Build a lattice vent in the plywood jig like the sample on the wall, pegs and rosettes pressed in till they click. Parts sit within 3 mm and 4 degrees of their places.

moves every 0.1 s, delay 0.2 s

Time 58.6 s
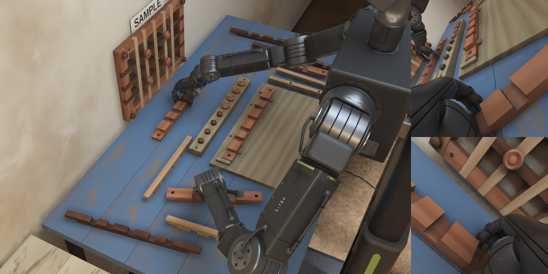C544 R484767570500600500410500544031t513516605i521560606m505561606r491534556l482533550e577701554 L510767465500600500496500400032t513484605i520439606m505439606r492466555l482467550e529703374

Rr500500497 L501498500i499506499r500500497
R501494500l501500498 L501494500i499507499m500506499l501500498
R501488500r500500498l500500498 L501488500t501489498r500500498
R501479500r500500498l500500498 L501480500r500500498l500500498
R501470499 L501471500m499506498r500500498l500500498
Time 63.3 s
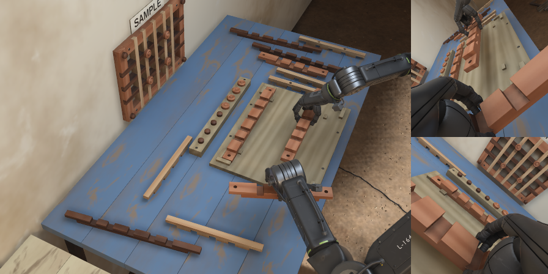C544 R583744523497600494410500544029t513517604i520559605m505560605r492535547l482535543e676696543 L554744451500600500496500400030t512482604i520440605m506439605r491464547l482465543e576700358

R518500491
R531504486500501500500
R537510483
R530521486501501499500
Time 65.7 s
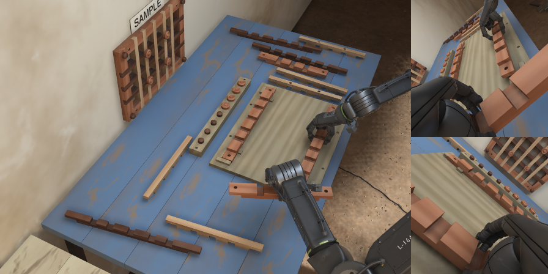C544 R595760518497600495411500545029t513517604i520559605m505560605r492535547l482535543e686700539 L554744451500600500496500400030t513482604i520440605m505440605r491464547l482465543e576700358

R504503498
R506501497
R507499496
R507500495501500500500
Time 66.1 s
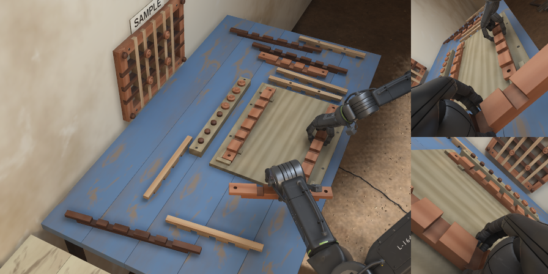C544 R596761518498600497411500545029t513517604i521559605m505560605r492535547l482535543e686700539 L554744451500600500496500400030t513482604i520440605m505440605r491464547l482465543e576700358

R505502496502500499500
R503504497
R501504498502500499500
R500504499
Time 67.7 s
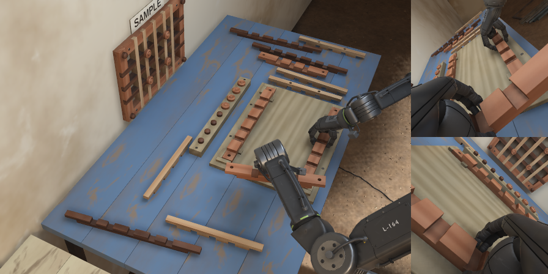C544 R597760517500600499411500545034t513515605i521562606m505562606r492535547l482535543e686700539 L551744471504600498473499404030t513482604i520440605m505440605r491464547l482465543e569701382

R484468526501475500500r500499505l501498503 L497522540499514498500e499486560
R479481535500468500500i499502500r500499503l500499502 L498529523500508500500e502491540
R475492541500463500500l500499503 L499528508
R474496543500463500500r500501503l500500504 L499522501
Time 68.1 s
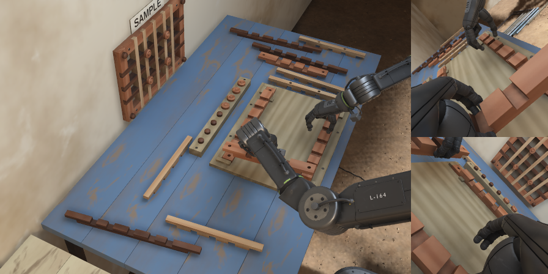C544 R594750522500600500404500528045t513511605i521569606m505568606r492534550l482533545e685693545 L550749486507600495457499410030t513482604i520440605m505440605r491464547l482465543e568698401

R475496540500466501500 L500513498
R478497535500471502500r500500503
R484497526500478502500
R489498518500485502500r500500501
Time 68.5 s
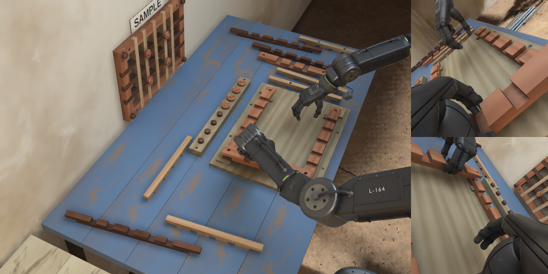C544 R586749536502600500401502486045t513510605i520569606m505568606r492534554l482533549e679683551 L549757488506600496455499411030t513482604i520440605m505440605r491464547l482465543e569698407

R494498509500491501500r500500501 L501499498
hold
hold
hold
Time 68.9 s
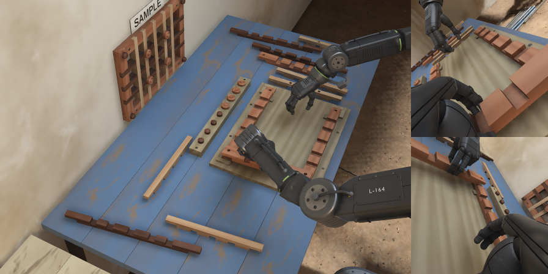C544 R582749542500600500405500469045t513510605i520569606m505568606r492534555l482533550e674682552 L549757488506600496455499411030t513482604i520440605m505440605r491464547l482465543e569698407

hold
hold
Lt500488498
R501499497
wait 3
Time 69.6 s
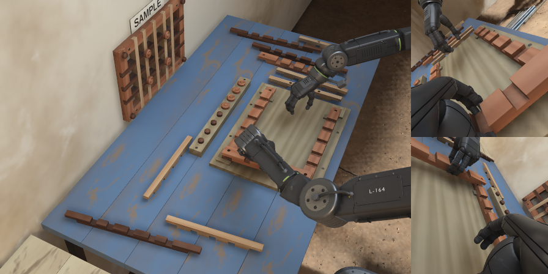C544 R582749543500600500405500468045t513510605i520569606m505568606r492534555l482533550e674682552 L549757488506600496455499411030t513482604i520440605m505440605r491464547l482465543e569698406

hold
L501501498
L500503498
L500505498500499499500
L500506498
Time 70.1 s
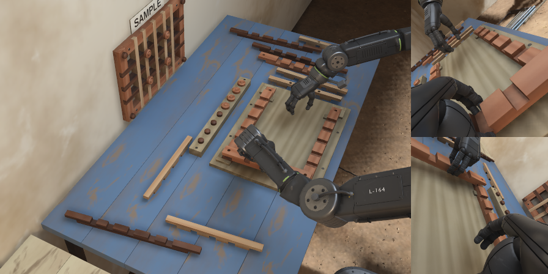C544 R582749542500600500405500468045t513510605i520569606m505568606r492534555l482533550e674682552 L549758487506600496455499411030t512482604i520440605m505439605r491464547l482465543e570698407

L500506498
L499504499
L498502500500500501500
L498502500500500502500
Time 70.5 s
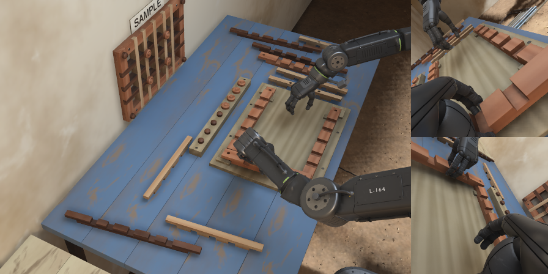C544 R582749542500600500405500468045t513510605i520569606m505568606r492534555l482533550e674682552 L549760487507600496456499410030t512482604i520440605m505439605r491464547l482465543e570699408

L500504499501500503500
L501505499
L501504500502500502500
L502503502501500502500
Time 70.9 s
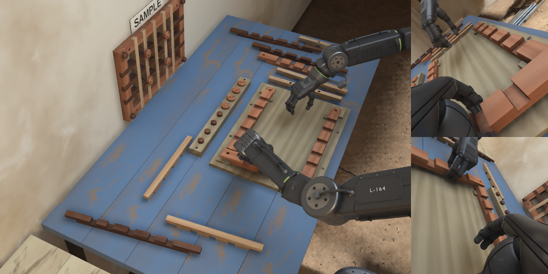C544 R582749542500600500405500468045t513510605i520569606m505568606r492534555l482533550e674682552 L548761488505600496456499410030t513482605i520440605m505439605r491464547l482465543e571699408

R500499499 L504501504
L505500504
L504501503501500501500
L502502500
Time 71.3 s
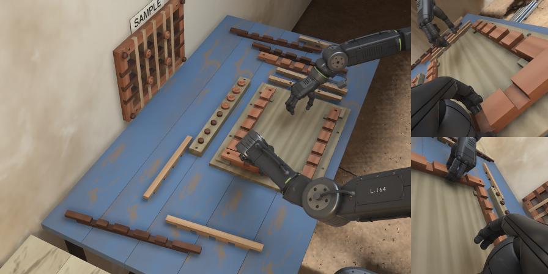C544 R582749542500600500405500468045t513510605i520569606m505568606r492534555l482533550e674682552 L549762489503600497456499410030t513482605i520440605m505440605r491464547l482465543e571700408

hold
L501500498
hold
hold
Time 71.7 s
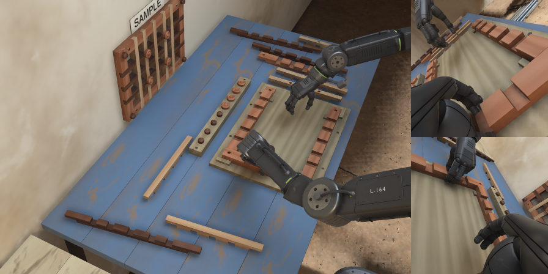C544 R582749542500600500405500468045t513510605i520569606m505568606r492534555l482533550e674682552 L550763489502600498456499410030t512482605i520440605m505440605r491464547l482465543e572700408

hold
hold
L501499497
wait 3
Lt502488497
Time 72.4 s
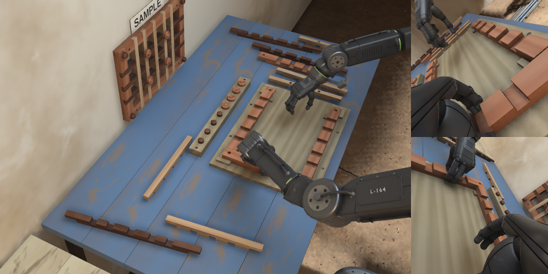C544 R582749542500600500405500468045t513510605i520569606m505568606r492534555l482533550e674682552 L550763489502600498456499410030t512482605i520440605m505440605r491464547l482465543e572700408

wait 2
L501500499t501493499i500503500m500503500
Lt500499500i500501500m500501500
L501499499t500501500i500499500m500499500
L501495499t500501500i500498500m500498500
L500486498t500502500i500497500m500497500
L500476498t500502500i500497500m500497500
L500466498501500501500t500503500m500499500r500500501l500500501
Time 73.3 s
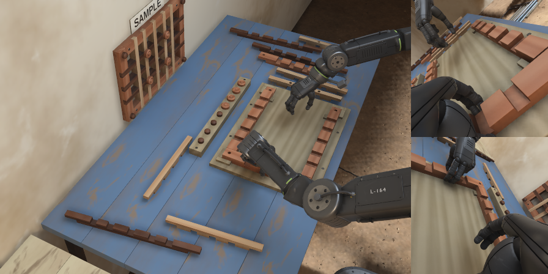C544 R582749542500600500405500468045t513510605i520569606m505568606r492534555l482533550e674682552 L550763489502600498456499410034t512484605i520438606m505438605r491464547l482465543e572700408

L500462498501500501500t500501500m500499500r500500503l500501503
L496469497502500502500r500501503
L492480495r500502505l501502504
L493491496501500501500r500501503l500500503
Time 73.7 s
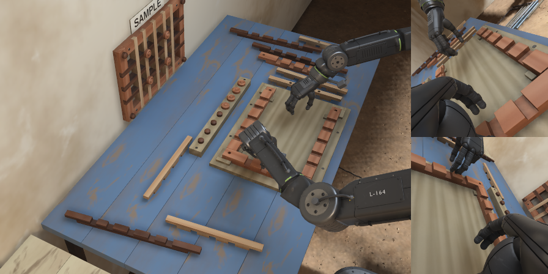C544 R582749542500600500405500468045t513510605i520569606m505568606r492534555l482533550e674682552 L549751489501600499456499410038t512486604i520436606m505436605r492465549l482466545e568698403

L496496497r500500503
Lr500500502l500500501
Ll500500501
Lr500500502
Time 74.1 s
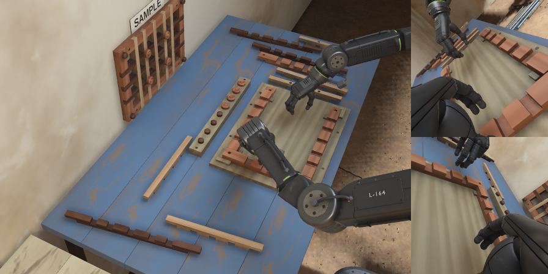C544 R582749542500600500405500468045t513510605i520569606m505568606r492534555l482533550e674682552 L547748488500600500456500410038t512486604i520436606m505436605r492466554l482466548e567697402

Ll500500501
Lr500500501 B501498500
B503491500
B507481500
B511471500
B515462500
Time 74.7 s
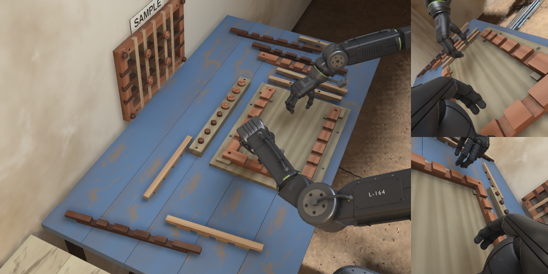C544 R582748544500600500405500468045t513510605i520569606m505568606r492534555l482533550e674682553 L547748489500600500456500410038t512486605i520436606m505436605r492466555l481466549e567697404

B518453500
L501500501 B520447500
B522442500
B524438500
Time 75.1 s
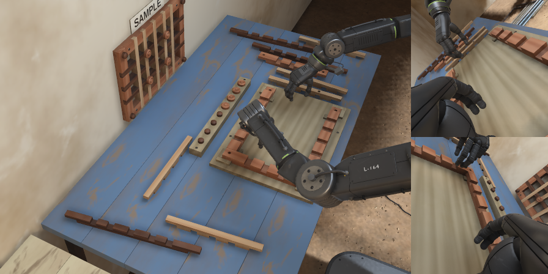C544 R583749562500600500405500468045t513510605i520569606m505568606r492534555l482533550e675682569 L549749508500600500456500410038t512486605i520436606m505436605r492466555l481466549e569697420

B524436501
B524437501
B523439500
B522442500
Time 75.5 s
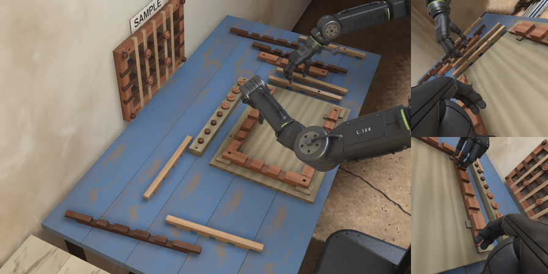C544 R586749594500600500405500468045t513510605i520569606m505568606r492534555l482533550e678682603 L552749539500600500456500410038t512486605i520436606m505436605r492466555l481466549e572697453

B520447500
B518453500
B515461500
B511470500
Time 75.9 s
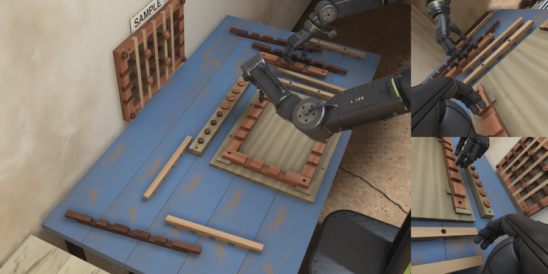C544 R589749618500600500405500468045t513510605i520569606m505568606r492534555l482533550e681682627 L554749563500600500456500410038t512486605i520436606m505436605r492466555l481466549e574697477

B508481500
B504491500
hold
hold
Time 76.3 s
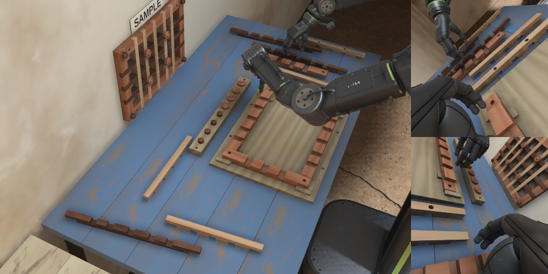C544 R589749627500600500405500468045t513510605i520569606m505568606r492534555l482533550e682682636 L555749573500600499456499410038t512486605i520436606m505436605r492466555l481466549e575697486

hold
hold
hold
hold
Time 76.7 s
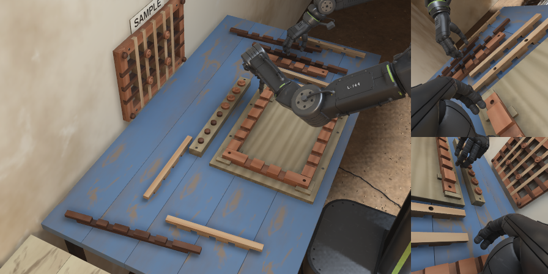C544 R589749627500600500405500468045t513510605i520569606m505568606r492534555l482533550e682682637 L555749572500600500456500410038t512486605i520436606m505436605r492466555l481466549e575697487

hold
hold
R501498498500495500500 L493499491500495500500t500495500i500505500m500505500l501501501
R501498500500490500500 L483499483500488500500t500496500i500503500m500502500
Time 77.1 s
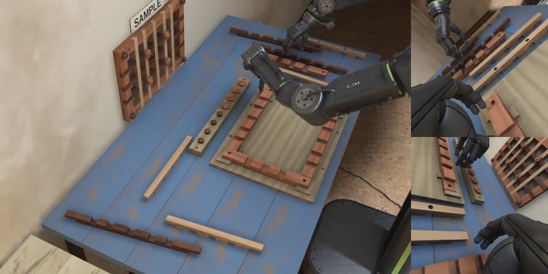C544 R589749627500600500405500468045t513510605i520569606m505568606r492534555l482533550e682682637 L555749573500600500456500410038t512486605i520436606m505436605r492466555l481466549e575697487

R501498500500482500500 L469499470500478500500t501491499i500505499m500504499r500500498l501500499
R501499500500475500500 L457499460500470500500t501500500i500502500m500501500r500501500l501500500
R501499499500468500500 L448499451500464500500t500497499i500504499m500503499
R500499499500465500500 L444500448501462500500t500502500i500500501m500501500r500500501l500500501
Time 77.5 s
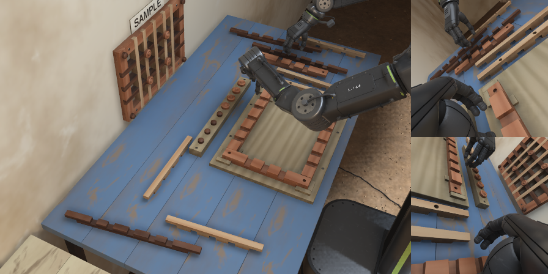C544 R590749627500600500412500452045t513510605i520569606m505568606r492534555l482533550e680682637 L546748565500600499476499403027t513479604i520441605m505439605r492466554l482467549e574698479

R500499500500465500500 L443499447501461501500i500499500
R501502500500466500500 L443500446500460501500m500500501
R501512500500471500500 L443500447500460501500
R501521499500478500500 L444501448500461500500
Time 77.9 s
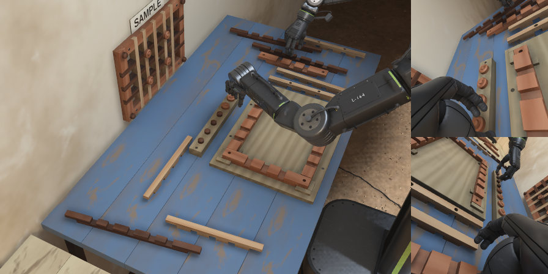C544 R590749628500600500434500425045t513510605i520569606m505568606r492534555l482533550e674684635 L529749550500600500515500401028t513481604i520441606m505440605r492466555l482467550e574698468

R501525499500487500500 L450505453500465500500
R501522499501494500500 L458510461500471501500
R502514500 L473515474500481501500
L486517486499489501500
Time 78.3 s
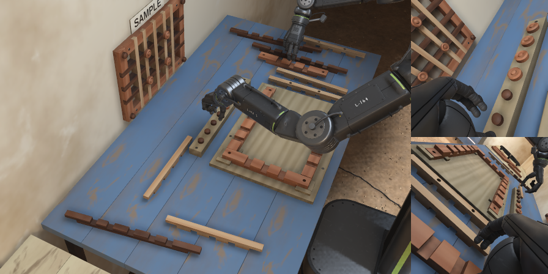C544 R590756628500600499455499411045t513510605i520569606m505568606r492534555l482533550e665689631 L509750532501600500559500419028t513481604i520440605m505441605r492466555l482467550e574697460

L496513495
hold
hold
R500499499 L501500499
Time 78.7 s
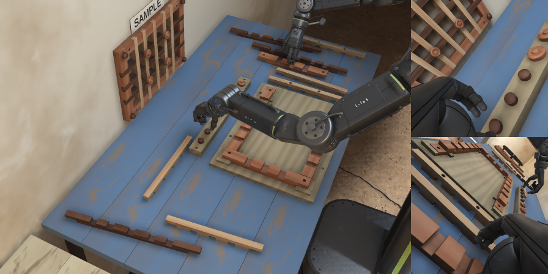C544 R590758628500600500455500411045t513510605i520569606m505568606r492534555l482533550e665689631 L505755528500600500567500426028t513481604i520440605m505441605r492466555l482467550e575698462

hold
hold
R501505499 L501507500
R501511499 L501514500
R501517499 L501518500501501501500
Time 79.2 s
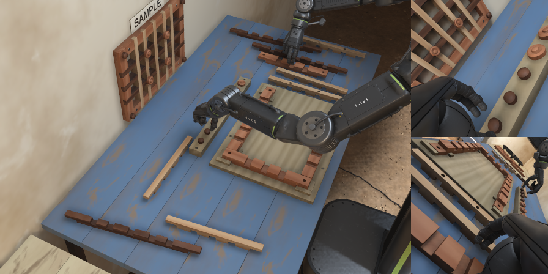C544 R590758628500600500455500411045t513510605i520569606m505568606r492534555l482533550e664690631 L505755528500600500567500425028t513481604i520440605m505441605r492466555l482467550e575698462

R501520500 L501516500
R501518499
R501514499 L501504499
R501507499
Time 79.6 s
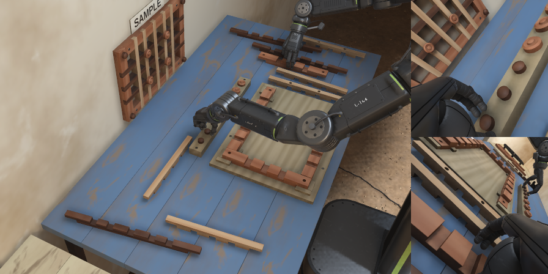C544 R590765628500600500455500411045t513510605i520569606m505568606r492534555l482533550e662692628 L505761529499600501566501425028t513481604i520440605m505441605r492466555l482467550e576699464

Lm500499500
hold
Lt499500501
Li500501500
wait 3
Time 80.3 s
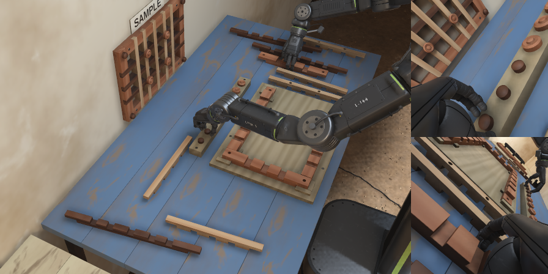C544 R590767628500600500455500411045t513510605i520569606m505568606r492534555l482533550e661693627 L505761528499600500566501425028t513481605i520440605m505440605r492466555l482467550e576699464

hold
R500499500
hold
hold
R500499499
L501501499500500500500t499501500
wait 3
R501498499 L501500499
R501497499 L501499499
R500494499 L501495499
R500489499 L501490499t499501499
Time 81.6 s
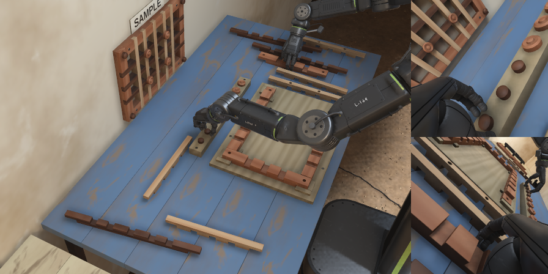C544 R590767628500600500455500411045t513510605i520569606m505568606r492534555l482533550e661693628 L505761529500600500566500425028t513481605i520441605m505440605r492466555l482467550e575699464

R501482499e504491507 L501485499
R502476500e506488510 L501484499t501500500
R502477499 L502487499e496494496
L501492500
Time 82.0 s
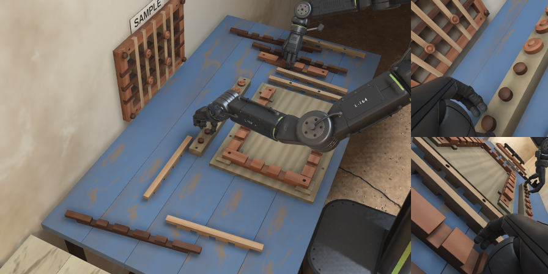C544 R589763628500600500455500411045t513510605i520569606m505568606r492534555l482533550e663691630 L505758528499600500566500425029t512482604i520441605m505440605r492466555l482467550e575698462

hold
hold
hold
hold
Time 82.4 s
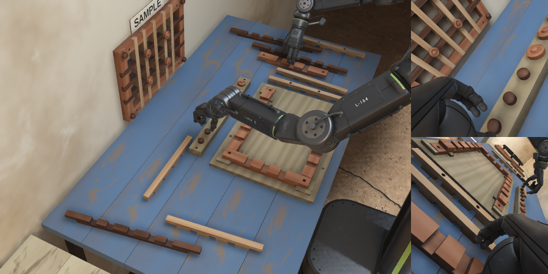C544 R590758628500600500455500411045t513510605i520569606m505568606r492534555l482533550e664689631 L505755528499600500566501425028t513481605i520441605m505440605r492466555l482467550e574697462

hold
hold
L502499500
R501499500
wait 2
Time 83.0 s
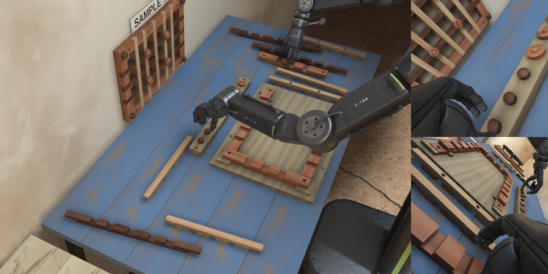C544 R590758628500600500455500411045t513510605i520569606m505568606r492534555l482533550e664689631 L505755529499600500566501425028t513481605i520441605m505440605r492466555l482467550e574697461

hold
R501505499 L501506499
R501511499 L500512499
R501518499 L500516499500499500500
R501520499 L500515499
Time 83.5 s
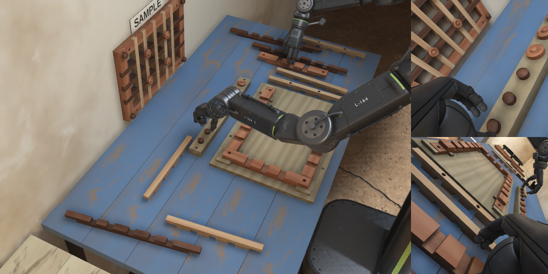C544 R590760628500600500455500411045t513510605i520569606m505568606r492534555l482533550e664689631 L505757529500600500566501425028t513481605i520441605m505440605r492466555l482467550e575698462

R501518499
R502513499 L502504499
R502507498
hold
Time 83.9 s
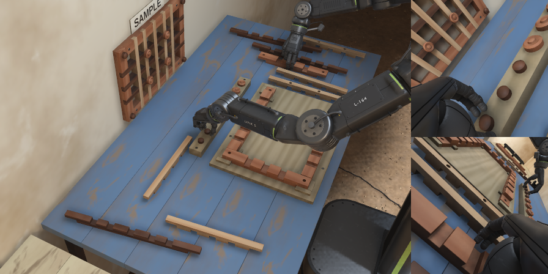C544 R590765628500600500455500411045t513510605i520569606m505568606r492534555l482533550e662692629 L505761529500600500567500425028t513481605i520441605m505440605r492466555l482467550e575699464

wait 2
Rt500503500i500497500m500497500 Lt500497500i500503500m500503500
Rt500505500i500495500m500495500 Lt500495500i500505500m500505500
Rm500494500 Lm500505500
Rt500504500i500495500m500494500 Lt500494500i500505500m500505500
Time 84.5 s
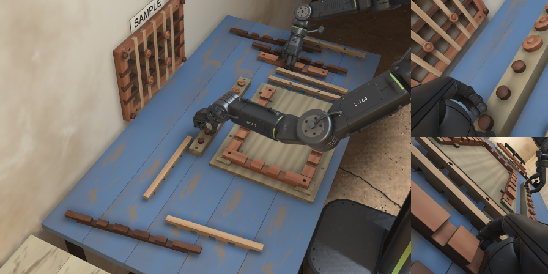C544 R590767628500600500455500411043t513512605i520567606m505567606r492534555l482533550e662693628 L505761529500600500567500425026t512481605i520442605m505441605r492466555l482467550e575699464

R500500500t500504500i500494500m500494500 Lt500494500i500505500m500505500
Rt499504500i500494500m500494500 L500501500500500500500t500493500i500505500m500505500
Rt499504500i500494500m500500499 Lt500492499i500505500m500505500
Rt500503499i500498499m500498499 Lt500491499i500500499m500500499
